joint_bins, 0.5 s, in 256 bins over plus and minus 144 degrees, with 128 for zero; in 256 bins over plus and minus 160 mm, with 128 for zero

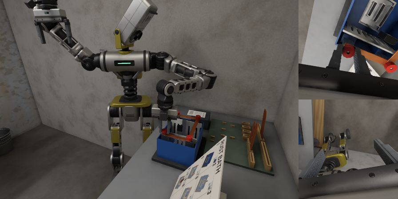R joints -9 138 49 91 -37 112 -141, 313 -255 564, 0 0 -100, 0 -100 0, 110. L joints 69 52 -72 109 -102 95 42, 420 221 170, 0 0 -100, 21 98 0, 26. Torso joints 471. Base. Camera 1059 177 601, -92 -4 -39, -3 100 -2

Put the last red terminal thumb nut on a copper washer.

128 128 128 128 128 128 128 255 130 129 125 128 129 126 75 0 128 128 128 128
